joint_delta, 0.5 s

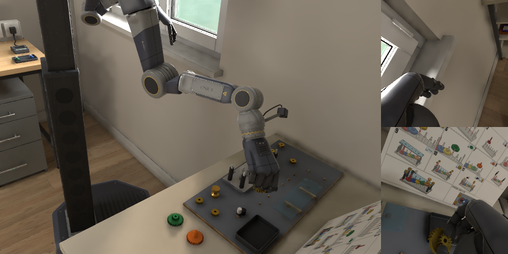R joints 48 24 14 71 -26 -64 36, 309 -659 107, 0 0 -100, -5 -100 0, 7, tips 18 30 106, 18 61 108, 7 44 68, -10 41 61, -22 40 55. L joints -92 -39 77 137 34 -93 20, 315 178 253, -16 6 -98, -93 34 17, 96, tips 15 12 123, 21 -106 124, 4 -106 125, -13 -107 122, -28 -104 102. Torso joints 732. Base. Camera -163 -1142 671, 39 76 -53, 91 -41 8

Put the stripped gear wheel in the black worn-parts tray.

R572665532185305526814493t500503499i501495498m500501497r499502497l500501497 L500500500500501500500500 B500500500
